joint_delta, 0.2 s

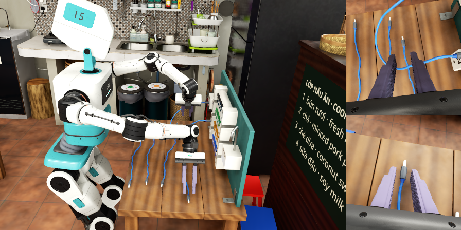R joints 90 26 -111 72 -109 95 -45, 560 -325 35, 3 -57 -82, -100 -4 0, 28. L joints 108 -3 -116 56 -81 108 -38, 539 129 187, -1 57 -82, 100 2 0, 28. Torso joints 310. Base. Camera 493 -1317 885, -2 90 -44, 100 4 4

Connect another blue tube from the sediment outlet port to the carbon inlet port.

R486501495493491484501500 L500500500500500500500500 B500500500
